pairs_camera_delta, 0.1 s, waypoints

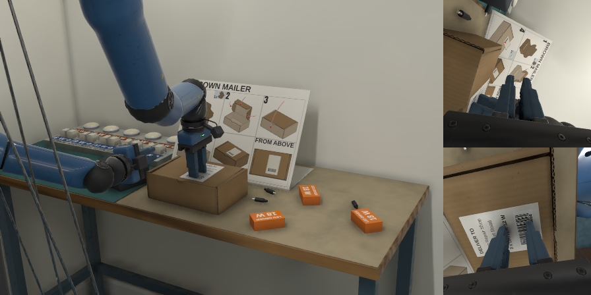R -66 64 1582, 6 93 37, -53 34 -78, 28. L -196 18 1560, 44 -24 86, -18 -97 -18, 12. Base. Camera 670, -3 -94 -33

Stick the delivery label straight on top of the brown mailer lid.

R: position x=+0 y=-9 z=-3 rotation rx=-0.3 ry=+0.0 rz=+0.0 grip=+32 | L: position x=-10 y=-6 z=+3 rotation rx=+0.1 ry=+0.0 rz=+0.5 grip=+40 | base forward=+0 left=+0 turn_left=+0.0
